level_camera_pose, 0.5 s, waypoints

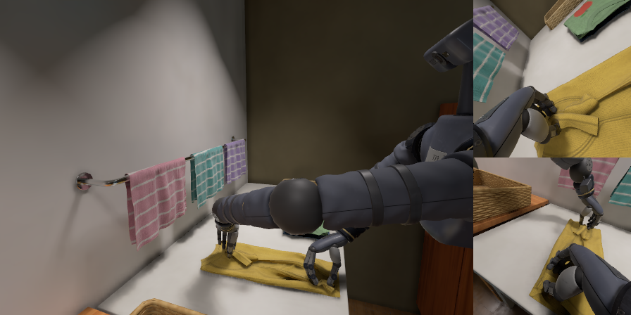R 228 462 598, -14 91 -39, -97 -5 22, 21, tips 15 29 124, 21 65 125, 4 65 125, -12 66 122, -28 67 109. L -31 457 749, -9 99 4, -11 3 -99, 23, tips 14 -27 124, 21 -64 125, 4 -65 125, -12 -65 121, -28 -66 109. Base. Camera 492, 0 18 98, 100 3 0
R557616400486591461403495522021t500500500i500500500m500500500r500500500l500500500 L492614437491599504489503401023t500500500i500500500m500500500r500500500l500500500 B500500500

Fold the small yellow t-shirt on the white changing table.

R558616400486591461403495522031t500495500i500505500m500505500r500505500l500505500 L493614439490599504489503401031t501503500i500495500m500495500r500494500l500494500
